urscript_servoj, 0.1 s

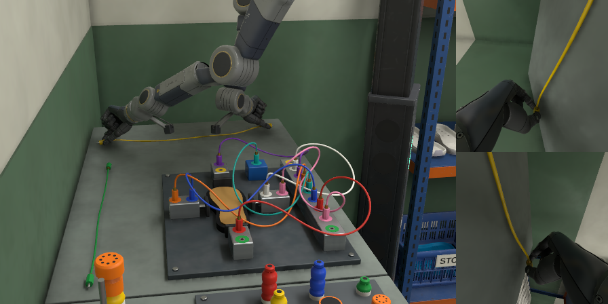R joints -19 54 -133 48 84 -100 122, 280 -152 23, -57 -52 -64, 60 -79 10, 1, tips 13 35 124, 16 59 125, 6 44 66, -10 41 58, -21 41 53. L joints 4 34 -29 28 -21 1 -16, 683 146 22, 62 37 -69, -59 80 -10, 1, tips 18 -36 123, 16 -58 124, 7 -45 62, -10 -43 56, -22 -42 51. Torso joints 760. Base. Camera -232 1395 593, 35 -86 -38, -92 -38 0
servoj([-0.3331, 0.9427, -2.3190, 0.8347, 1.4724, -1.7469, 2.1304]) # right
rq_move(252) # right
set_thumb([0.013, 0.035, 0.124]) # right
set_index([0.016, 0.059, 0.125]) # right
set_middle([0.006, 0.044, 0.066]) # right
set_ring([-0.010, 0.041, 0.058]) # right
set_little([-0.021, 0.041, 0.053]) # right
servoj([0.0636, 0.5868, -0.5100, 0.4973, -0.3748, 0.0142, -0.2788]) # left
rq_move(253) # left
set_thumb([0.018, -0.036, 0.123]) # left
set_index([0.016, -0.058, 0.124]) # left
set_middle([0.007, -0.045, 0.062]) # left
set_ring([-0.010, -0.043, 0.056]) # left
set_little([-0.022, -0.042, 0.051]) # left
set_torso([0.760])
set_base([0.000, 0.000, 0.0000])

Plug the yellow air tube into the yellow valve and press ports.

servoj([-0.2982, 0.9900, -2.3113, 0.9164, 1.4726, -1.7813, 2.1565]) # right
rq_move(255) # right
set_thumb([0.016, 0.043, 0.122]) # right
set_index([0.017, 0.052, 0.124]) # right
set_middle([0.006, 0.044, 0.064]) # right
set_ring([-0.010, 0.042, 0.056]) # right
set_little([-0.021, 0.041, 0.052]) # right
servoj([0.1857, 0.5724, -0.7486, 0.6432, -0.2984, -0.0868, -0.2139]) # left
rq_move(255) # left
set_thumb([0.018, -0.040, 0.122]) # left
set_index([0.016, -0.054, 0.123]) # left
set_little([-0.021, -0.042, 0.051]) # left
set_base([0.000, 0.000, 0.0001])
